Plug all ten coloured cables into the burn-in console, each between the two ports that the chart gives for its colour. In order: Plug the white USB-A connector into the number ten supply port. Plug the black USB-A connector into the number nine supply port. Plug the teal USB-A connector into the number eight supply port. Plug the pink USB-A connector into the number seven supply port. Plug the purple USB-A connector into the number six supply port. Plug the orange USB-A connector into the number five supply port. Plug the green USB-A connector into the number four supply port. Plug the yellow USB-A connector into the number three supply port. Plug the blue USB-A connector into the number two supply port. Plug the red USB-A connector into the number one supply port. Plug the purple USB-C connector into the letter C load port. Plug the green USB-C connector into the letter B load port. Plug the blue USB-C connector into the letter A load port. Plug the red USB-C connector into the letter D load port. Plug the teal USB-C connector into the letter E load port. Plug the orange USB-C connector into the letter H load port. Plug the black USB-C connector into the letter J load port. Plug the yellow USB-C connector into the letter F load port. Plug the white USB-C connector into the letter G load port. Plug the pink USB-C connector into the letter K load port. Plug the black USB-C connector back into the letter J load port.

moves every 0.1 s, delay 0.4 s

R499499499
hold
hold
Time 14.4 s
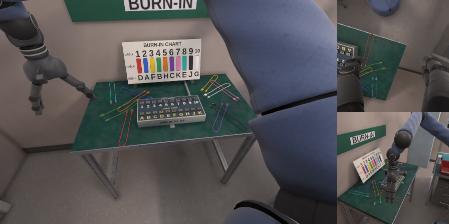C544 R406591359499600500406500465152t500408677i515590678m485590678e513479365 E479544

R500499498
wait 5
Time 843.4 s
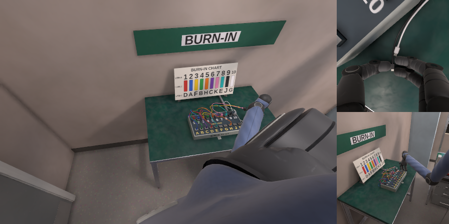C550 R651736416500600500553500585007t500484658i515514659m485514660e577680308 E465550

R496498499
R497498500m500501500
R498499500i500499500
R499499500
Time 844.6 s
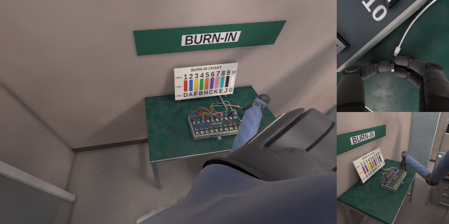C550 R649736416501600500553500585007t500485658i515513659m485514659e577680307 E465550

hold
hold
hold
R500497499
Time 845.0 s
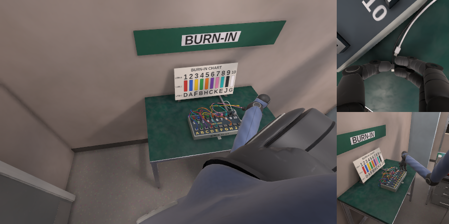C550 R649736416501600500553500585007t500485658i515514659m485514659e577680307 E465550

R500496499m500499500
R499497499m500499500
R498498500
hold
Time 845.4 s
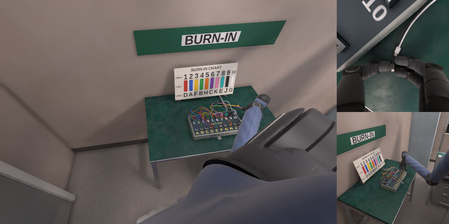C550 R649736416501600500553500585007t500485658i515514659m485514659e577680307 E465550

hold
hold
R500498498
R499499498501500500500
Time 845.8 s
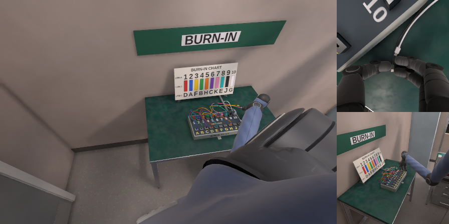C550 R649735417501600500553500585006t500485658i515514659m485514659e577680307 E465550

hold
R499499499501500500500t500499500
R500499499t500500501
Rt500502500i500499500m500499500
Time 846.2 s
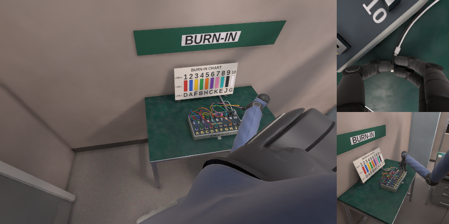C550 R649735416501600500553500585006t500485658i515514659m485514659e576680307 E465550

Rt500502500
R500499498
hold
R500500499i500499500m500498499
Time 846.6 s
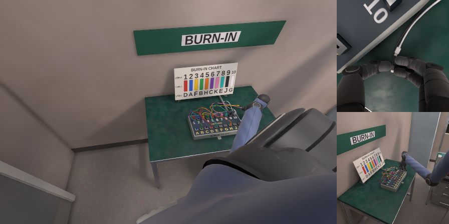C550 R649736417500600501553499585007t500485658i515514659m485514659e576681307 E465550

Rt500502499
R500499499
Ri500499500
hold
